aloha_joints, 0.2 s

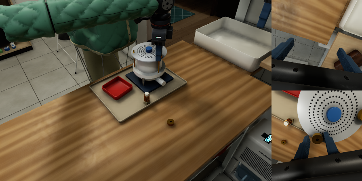R joints -62 132 78 121 -70 88 -147, 624 -165 165, 0 0 -100, -61 79 0, 36. L joints 119 21 -102 71 116 -98 49, 886 55 322, 0 0 -100, 0 100 0, 110. Torso joints 475. Camera 1071 -658 604, -56 46 -69, 67 75 -5
[2.083, 0.372, -1.778, 1.243, 2.017, -1.709, 0.853, 1.00, -1.076, 2.297, 1.355, 2.118, -1.220, 1.542, -2.565, 0.33, 0.475]

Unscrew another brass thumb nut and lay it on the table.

[2.084, 0.373, -1.778, 1.245, 2.017, -1.709, 0.854, 1.00, -1.053, 2.302, 1.329, 2.118, -1.210, 1.527, -2.401, 0.33, 0.476]
